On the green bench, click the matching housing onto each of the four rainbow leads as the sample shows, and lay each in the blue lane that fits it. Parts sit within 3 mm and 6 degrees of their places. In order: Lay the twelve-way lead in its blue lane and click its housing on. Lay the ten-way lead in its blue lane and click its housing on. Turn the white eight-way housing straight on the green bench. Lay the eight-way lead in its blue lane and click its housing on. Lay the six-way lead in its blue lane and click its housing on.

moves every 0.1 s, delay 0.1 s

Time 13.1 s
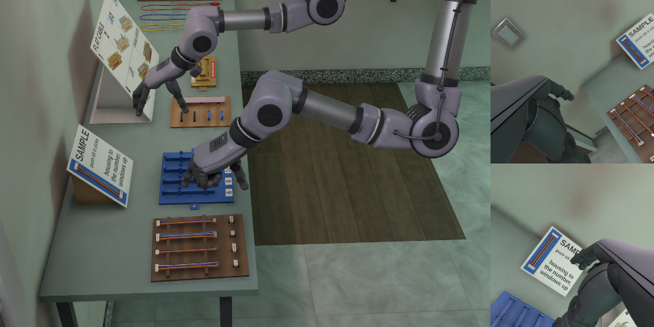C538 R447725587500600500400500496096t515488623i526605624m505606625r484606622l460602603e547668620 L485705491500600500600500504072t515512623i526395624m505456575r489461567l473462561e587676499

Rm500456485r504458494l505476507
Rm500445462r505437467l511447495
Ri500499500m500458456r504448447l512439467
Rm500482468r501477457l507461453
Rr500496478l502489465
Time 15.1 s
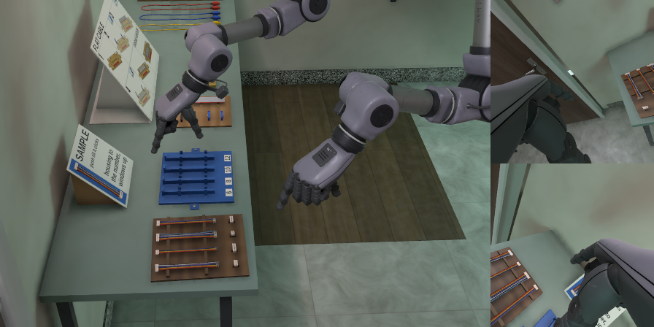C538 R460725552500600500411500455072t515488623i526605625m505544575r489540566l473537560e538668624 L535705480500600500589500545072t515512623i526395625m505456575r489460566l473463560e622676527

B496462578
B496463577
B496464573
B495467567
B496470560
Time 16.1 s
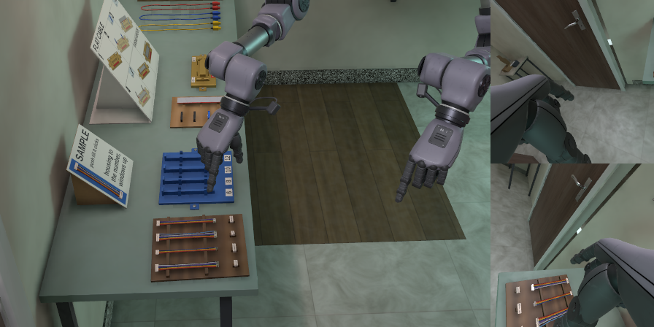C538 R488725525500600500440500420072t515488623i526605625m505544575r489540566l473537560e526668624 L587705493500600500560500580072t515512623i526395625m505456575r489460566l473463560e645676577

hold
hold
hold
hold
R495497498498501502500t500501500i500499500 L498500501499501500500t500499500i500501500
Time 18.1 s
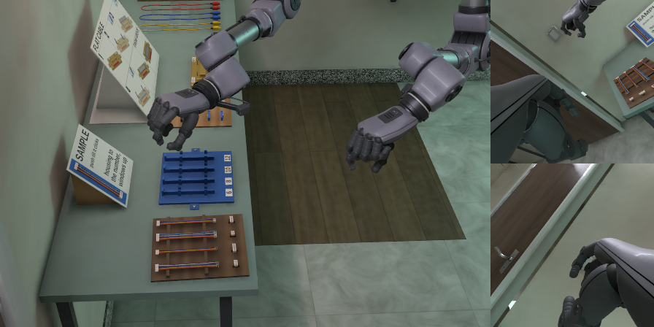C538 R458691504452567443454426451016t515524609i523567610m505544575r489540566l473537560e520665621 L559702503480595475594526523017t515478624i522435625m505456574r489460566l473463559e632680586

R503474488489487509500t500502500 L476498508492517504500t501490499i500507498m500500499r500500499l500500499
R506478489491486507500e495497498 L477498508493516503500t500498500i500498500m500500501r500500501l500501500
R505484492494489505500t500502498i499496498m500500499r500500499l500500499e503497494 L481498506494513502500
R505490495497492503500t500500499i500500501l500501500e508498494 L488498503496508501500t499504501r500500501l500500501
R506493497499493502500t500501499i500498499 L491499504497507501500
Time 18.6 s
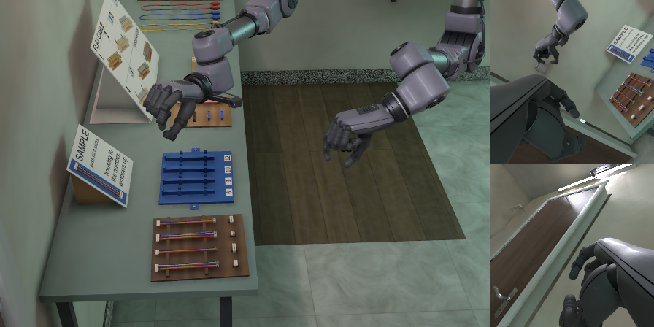C538 R460679498459550424475414456012t516527608i522564609m505544574r489540566l473537559e518663620 L547700507468590470595531492016t515475624i522432625m505456574r489460566l473463559e626680585

R505494497499493502500t500500501i500502501 L490499504497507502500
R505493496499492502500 L489499503497508502500i500499500
R509494496500488503500m500500501l500499500 L484499505495511502500
R513495496502484503500 L479498507493515502500
R514498498504482502500 L476498508493516503500
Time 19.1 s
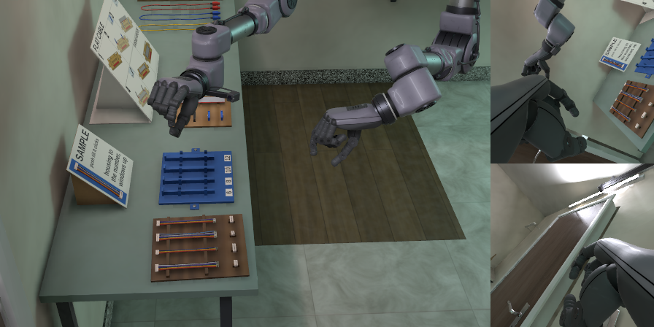C538 R464675496471548417488412454013t516527609i523565610m505544574r489540566l473538560e518663619 L540700509460586470591533474018t515477624i523430625m505456574r489460566l473462560e622680583

R513502500506483501500 L475498508493516503500
R511507503509484500500 L476498507493517503500
R511510505512485499500 L476497507492517503500
R508511507514488498500 L477497507492516503500
R506513510516489498500 L476498508493517502500
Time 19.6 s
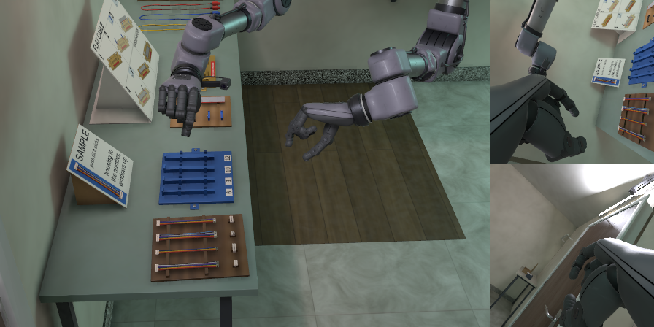C538 R472679497495561421504421439013t516527609i523565610m505544575r489540566l473537560e514661618 L526698513446579472576532443018t515477624i523430625m505456574r489460566l473462560e611678579

R503515512517491497500 L475498507493517502500
R500515514517493497500 L475498506492516503500
R498516517518495497500r500500501 L476498507492516503500
R496515518518497497500 L476497507493517503500
R495513518518499497500 L476497506493517502500
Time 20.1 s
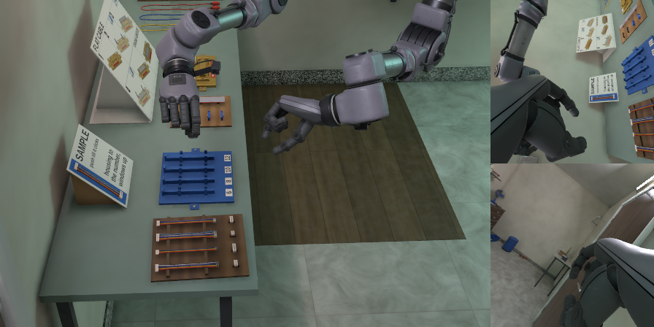C538 R473688506509583444510444418013t516527609i523565610m505544575r489540566l473537560e512660617 L512697518434573480553525419018t515477624i523430625m505456574r489460566l473462560e598673574

R494512520518501497500 L477498506493516502500
R492511522519503497500 L478498506493514503500
R490510522519504498500 L482498506494512502500
R490509522518504498500 L488499504496509501500
R490508523518506498500 L491499502497506501500
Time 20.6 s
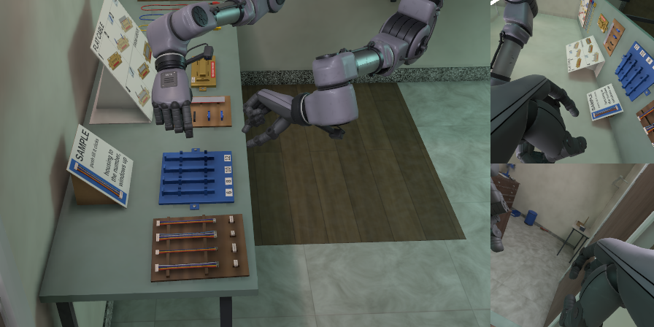C538 R469695518512596474504474404013t516527609i523565610m505544575r489540566l473537560e511658616 L501696521427568490528516405018t515477624i523430625m505456574r489460566l473462560e586664568

R490505521516507499500 L495499501499503500500
R491504519514506499500 L497500501499502500500
R491503516512505499500
R493502513510505499500 L498500500499501500500
R496501508506503500500 L498500500
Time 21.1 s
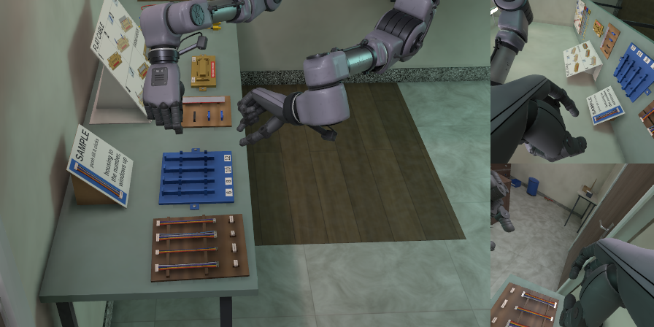C538 R464697530513599499492500400013t516527609i523565610m505544575r489540566l473537560e509657615 L498695522426567492523513404018t515477624i523430625m505456574r489460566l473462560e583662566

R498501505503501500500 L498500501500501500500
L499500501500501500500
R500500500501500500500
R500500500
hold
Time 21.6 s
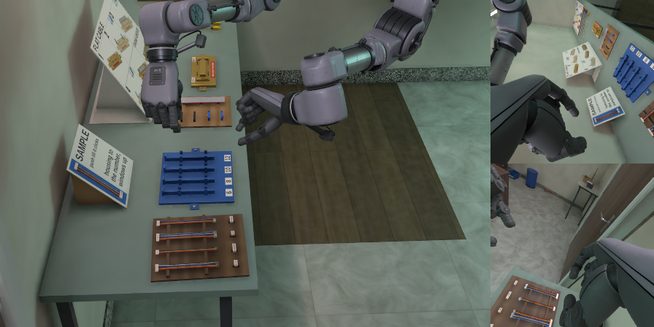C538 R463698532514599503490505401013t516527609i523565610m505544575r489540566l473537560e509657615 L498695522426567493521513403018t515477624i523430625m505456574r489460566l473462560e582661566

R500501500
R500503500 L500503500
R500506500e500507500 L500507500e500506500
R500511500e500512500 L500511500e500512500
R500515500e500516500 L500514500e500516500
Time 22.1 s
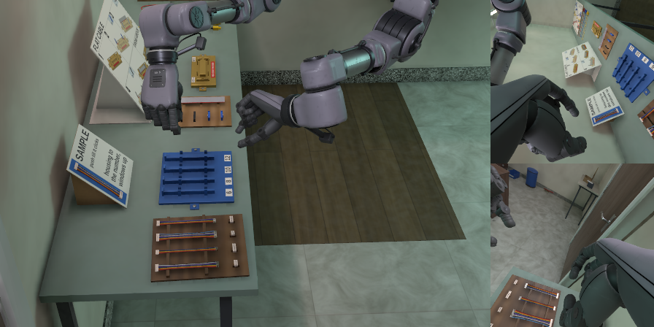C538 R463700532514599503490505401013t516527609i523565610m505544575r489540566l473537560e509657615 L498697522426567493521513403018t515477624i523430625m505456574r489460566l473462560e582662566

R500517500e500518500 L500517500e500518500
R500521500e500520500 L500521500e500520500
R500525500e500521501 L500526500e500520499
R500525500e500522501 L500525500e500521499
R500522500e500521501 L500522500e500521500
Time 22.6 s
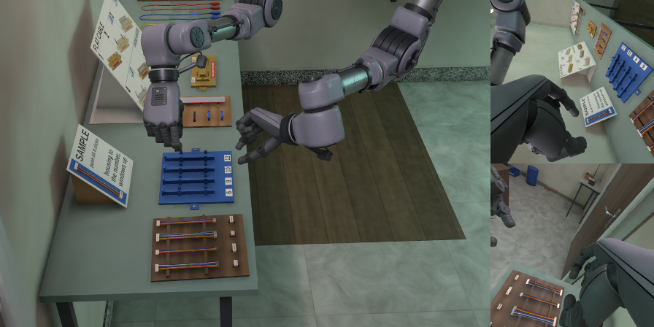C538 R463711532514599504490505401013t516527609i523565610m505544575r489540566l473537560e508667615 L498709522426567493522513403018t515477624i523430625m505456574r489460566l473462560e582672566

R500521500e500522500 L500521500e500521500
R500520500e500521500 L500520500e500520500
R500521500e500521500 L500520500e500521500
R500521500e500521500 L500521500e500521500
R500521500e500521500 L500522500e500521500
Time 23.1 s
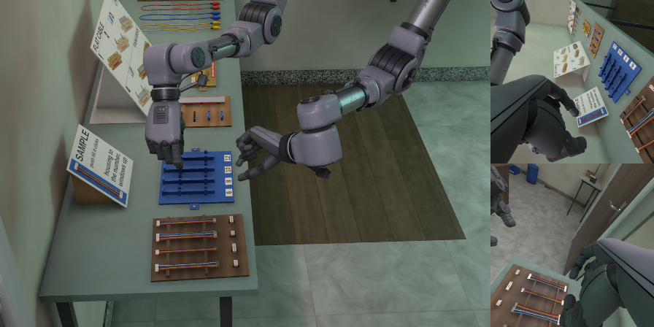C538 R463722532514599503490505401013t516527609i523565610m505544575r489540566l473537560e509679615 L498719522426567493522513403018t515477624i523430625m505456574r489460566l473462560e582683566

R500520500e500521500 L500520500e500521500
R500519500e500521500 L500519500e500521500
R500521499e500521500 L500521500e500521500
R500521500e500521500 L500521500e500521500
R500521500e500521500 L500521500e500521500
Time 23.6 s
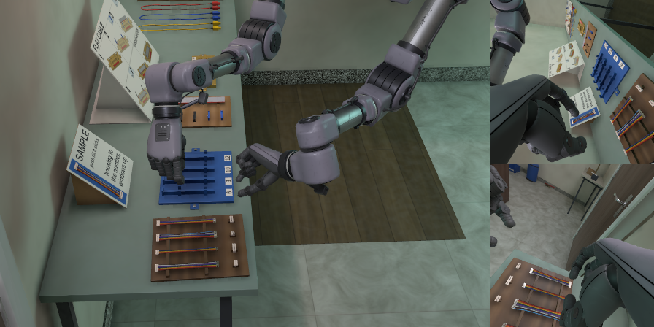C538 R463734532514599504490505401013t516527609i523565610m505544575r489540566l473537560e509690615 L498732522426567493522513403018t515477624i523430625m505456574r489460566l473462560e582694566

R500520500e500521500 L500520500e500521500
R500522500e500521500 L500522500e500521500
R500520500e500521500 L500520500e500520500
R500520500e500521500 L500520500e500521500
R500520500e500521500 L500520500e500521500
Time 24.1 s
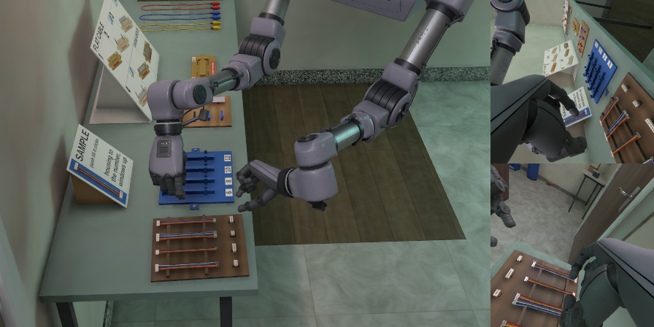C538 R463745532514599503490505401013t516527609i523565610m505544575r489540566l473537560e509702615 L498743522426567493522513403018t515477624i523430625m505456574r489460566l473462560e582706566

R500521500e500521500 L500522500e500521500
R500521500e500521500 L500521500e500521500
R500521500e500521500 L500520500e500521500
R500521500e500521500 L500520500e500521500
R500521500e500521500 L500522500e500521500
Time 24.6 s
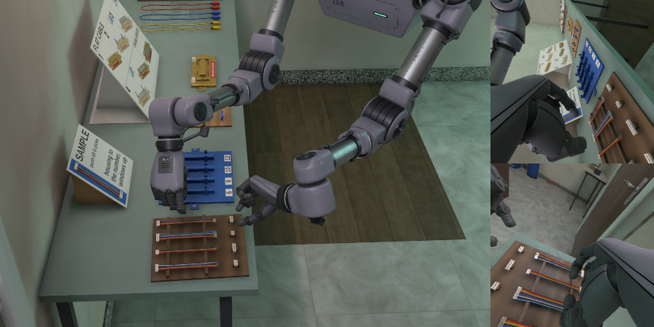C538 R463757532514599503490505401013t516527609i523565610m505544575r489540566l473537560e509713615 L498754522426567493522513403018t515477624i523430625m505456574r489460566l473462560e582717566

R500521500e500521500 L500521500e500521500
R500520500e500521500 L500520500e500521500
R500519500e500521500 L500519500e500521500
R500517500e500521500 L500517500e500521500
R500513500e500518499 L500513500e500519500
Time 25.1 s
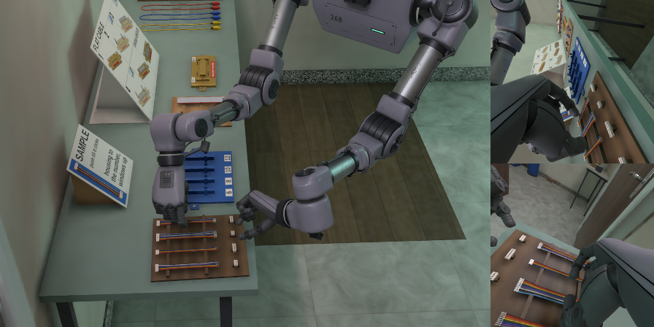C538 R463767532514599503490505401013t516527609i523565610m505544575r489540566l473537560e509724615 L498764522426567493522513403018t515477624i523430625m505456574r489460566l473462560e582728566

R500509500e500512500 L500509500e500512500
Re500505500 L500505500e500505500
hold
hold
hold
R500510499 L497509499
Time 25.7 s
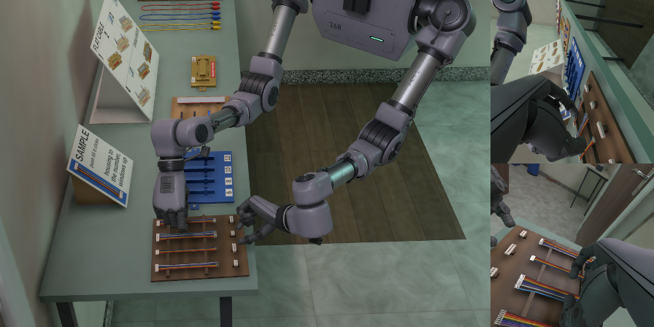C538 R463771532514599503490505401013t516527609i523565610m505544575r489540566l473537560e509730615 L498768522426567493521513403018t515477624i523430625m505456574r489460566l473462560e582734566

R500518498 L494517499500499500500
R499521498 L494519499
R499519498 L495518499
R500516499 L496515499
R500513500 L498512500
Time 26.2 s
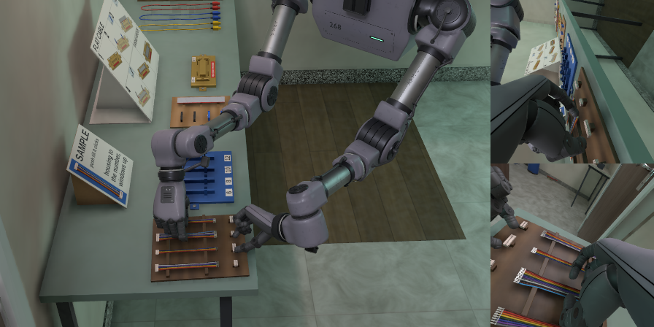C538 R463778531514599504490505401013t516527609i523565610m505544575r489540566l473537560e508729615 L496775522426567492522513403018t515477624i523430625m505456574r489460566l473462560e581732564

L499507500
R500502500
hold
hold
Rt500502500i500498500 Lt500498500i500501500
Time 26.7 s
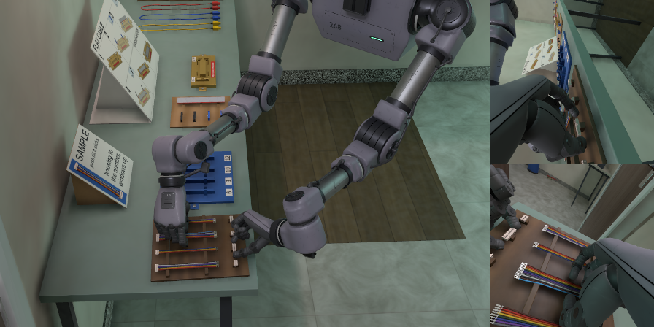C538 R463782531514599503490505401013t516527609i523565610m505544575r489540566l473537560e508729615 L495779522426567492522513403018t515477624i523430625m505456574r489460566l473462560e580730563

R500501500t500505500i500495500 L500501500500501501500t500495500i499504500
Lt500495500
Rt500504500i500495500 Lt500495500i500504500
R500500499i500495500 Lt500496500i499504500
Rt500502500i500495500 Lt500498500i500502500
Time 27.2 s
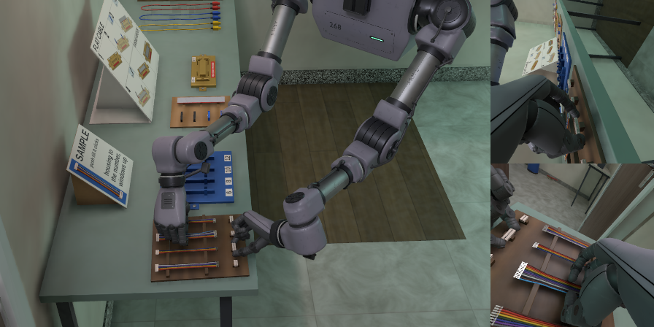C538 R463782531514599503490505401005t516532609i522560610m505544575r489540566l473537560e508729615 L495779521426566493521513403012t515472625i522434626m505456574r489460566l473462560e580730563

Rt500499499i500498499m500500499r500500499 Lt501494498i500506498m500500498r500500498l500500498
Rt501503497i500497497m500500498r500500498l500501498 Lt501489496i499511496m500500497r500500497
Rt501506496i500494496m500500497r500500497l500500497 Lt502488496i499512496m500500497r500500497l500500497
R500499500t501507496m500500497r500500497 L500499500t502488497m500500497r500500497
R500492500t501509497i499493497m500500497r500500497l500500498 L500491500m500500497r500500497l500500498
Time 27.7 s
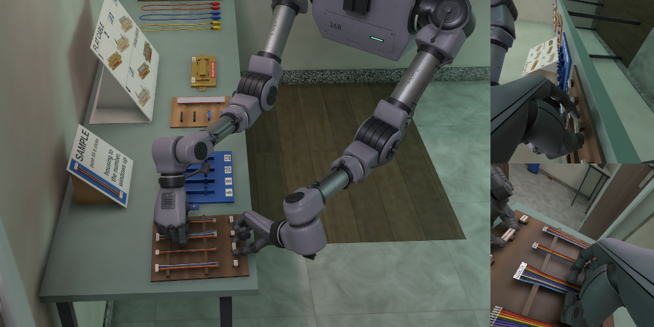C538 R463782530514599503490505401006t516531608i522558609m505544572r489540564l473538557e508729615 L495779522426566493521513403010t514470624i522435625m505456571r489460563l473462557e580730563

R501485499m500500497r500500497l500500498 L500484500m500500497r500500497l500500498
R505482494i499492496m500500497r500500497l500500498 L501481501500497500500m500500497r500500497l500500498
R510483487500499500500m500500497r500500497l500500498 L503482501500494500500
R514486483500498500500 L504488501500491500500m500500497r500499497l500499498
R515490481m500500497r500501497l500501498 L504494501500488500500
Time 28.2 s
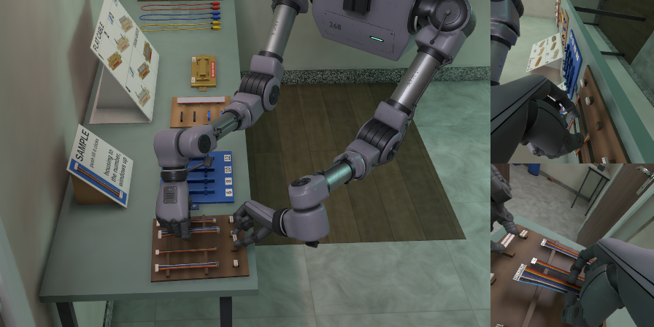C538 R466775527514599504491505401005t515531609i522558610m505544568r489540559l473538555e509728613 L496771522426567488527513405010t514470624i522435625m505456567r489460559l473462555e581734567

R514493481500499500500 L504498501500488500500t503488497m500500497r500499498l500499498
R512496484500499500500 L503499501500490500500
R510497487m500500497r500501499l500501498 L502498500500494500500m500499498r500499499l500499498
R507498491 L501499501500496500500
R503500495 L501500500
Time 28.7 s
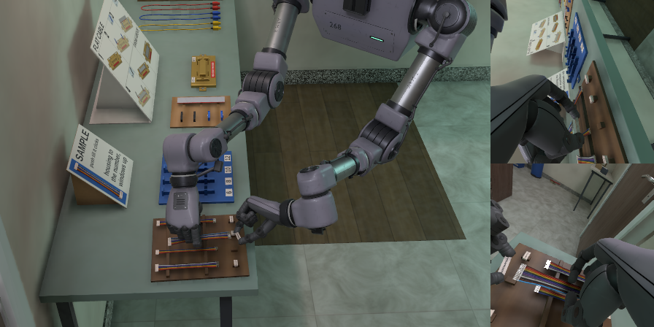C538 R472772518514599504493505400005t515531609i522558610m505544564r488541557l473539552e512722606 L497769521430567476543513411010t514470624i522435625m505455563r488458556l472461552e585740575

R501500499m500501499r500502499l500501499
hold
hold
hold
B496496499
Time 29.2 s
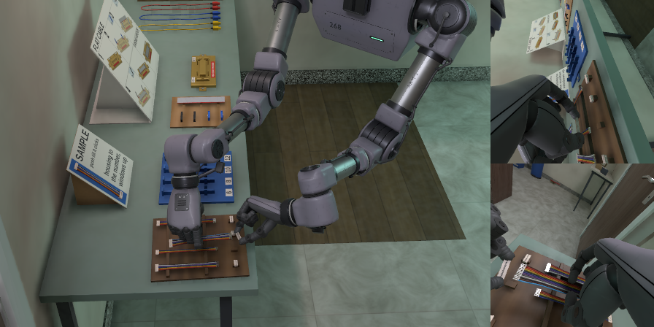C538 R473771518513599504493505400006t515531609i522558610m505545562r488543556l472540551e512721606 L498770521430567475544513411010t514470624i522435625m505455563r488458556l472461551e585741576

B488490498
B479483497
B471476496
B464470496
B458465495
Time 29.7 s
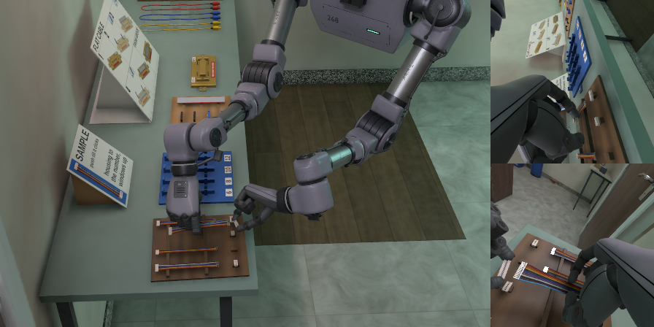C538 R471771531514599504492505400006t515531609i522558610m505545562r488543556l472540551e511721617 L496770535430567476543513411010t514470624i522435625m505455563r488458556l472461551e584741587

B453462494
B450459493
B450458493
B448457493
B449458493
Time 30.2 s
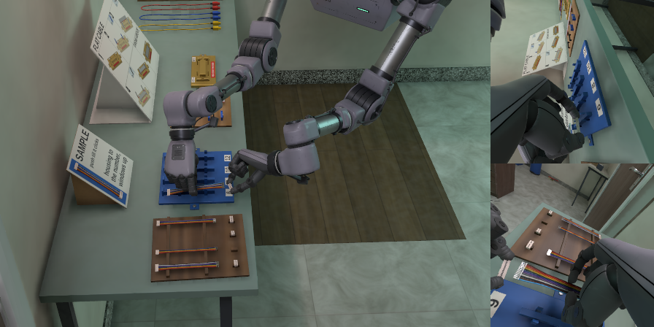C538 R466771568514599503489505401006t515531609i522558610m505545562r488543556l472540551e508721651 L491769571429567477541513410010t514470624i522435625m505455563r488458556l472461551e581741619

B452461494
B457464494
B462469495
B470475496
B477481497
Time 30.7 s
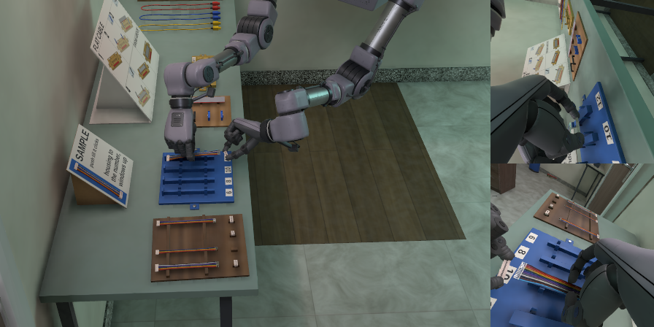C538 R463772599514599503487505401006t515531609i522558610m505545562r488543556l472540551e507721685 L488770602429567479539513409010t514470624i522435625m505455563r488458556l472461551e578741651

B485488498
B494495499
hold
hold
hold
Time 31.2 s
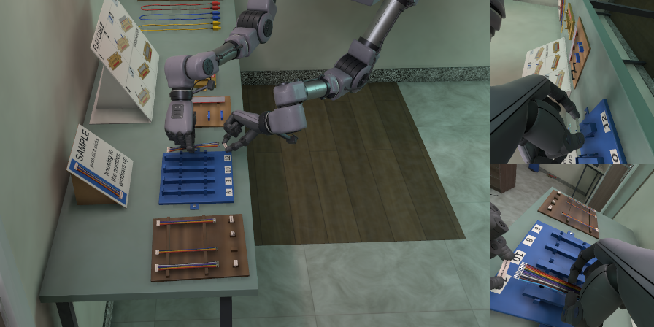C538 R462771608514599503487504401006t515531609i522558610m505545562r488543556l472540551e507721694 L487769611429567479539513409010t514470624i522435625m505455563r488458556l472461551e578741661

hold
hold
hold
R501507501500499500500 L500502500
R502514504500498500500 L500505502
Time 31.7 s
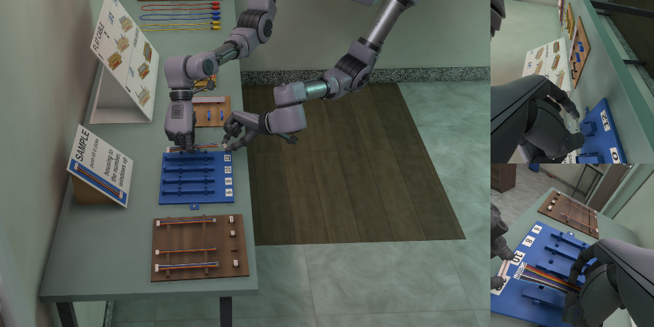C538 R462772608514599503487505401006t515531609i522558610m505545562r488543556l472540551e507721694 L487770611429567479539513409010t514470624i522435625m505455563r488458556l472461551e578741660

R501516505 L500506503
R501514503500499500500 L499506502500501501500
R500511501 L499505501
R499509500 L499505500
R499506500 L499506501501501500500
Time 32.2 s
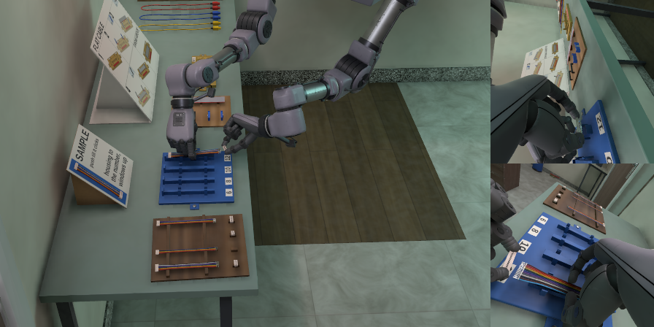C538 R463779610514599503489505401006t515531609i522558610m505545562r488543556l472540551e506722695 L487773612428566480538513408010t514470624i522435625m505455563r488458556l472461551e578741661

R499504499 L499505502
R499502499 L500504501
R498501500 L499505502
R497501502 L499505501
R497501502 L498504500
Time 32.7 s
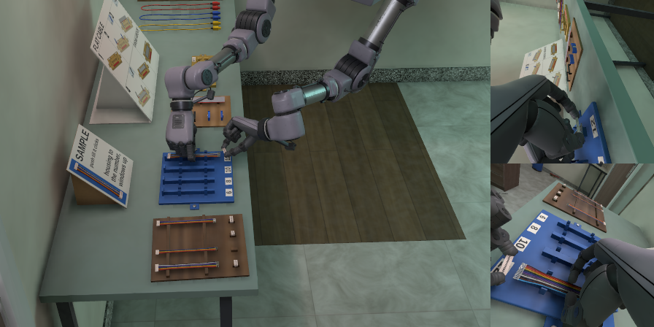C538 R462780610514599503489505401006t515531609i522558610m505545562r488543556l472540551e505721695 L486776613428566481537514408010t514470624i522435625m505455563r488458556l472461551e578741660

R498501502 L498503500
R499501501 L499502500
R500501500 L499503501
R501501499 L498503501
hold
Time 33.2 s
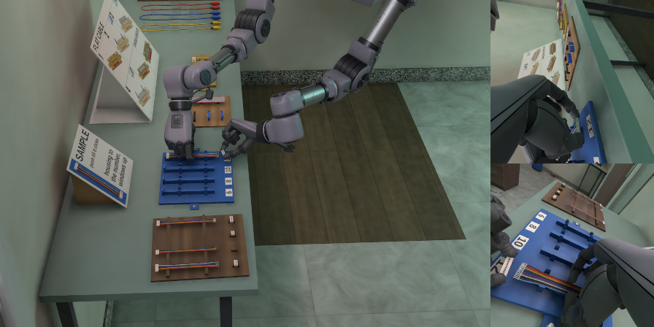C538 R461780610514599503489505401006t515531609i522558610m505545562r488543556l472540551e505721695 L486777613428566481537514408010t514470624i522435625m505455563r488458556l472461551e578741660

hold
hold
hold
L498500499
L496501499500499501500
Lt504488497i499512497r500499499l500499500
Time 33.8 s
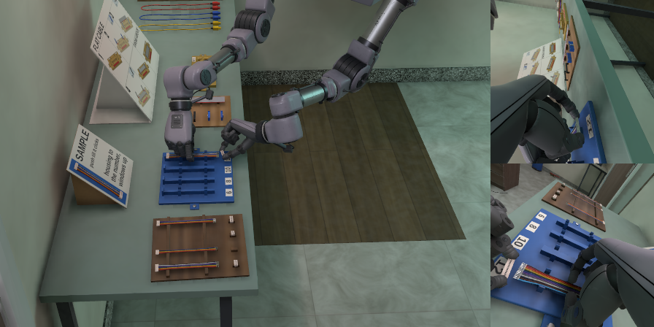C538 R461780610513599503489505401006t515531609i522558610m505545562r488543556l472540551e505721695 L485777612428566481537514408010t514470624i522435625m505455563r488458556l472461551e577740660

L498501500
hold
hold
L499501500
hold
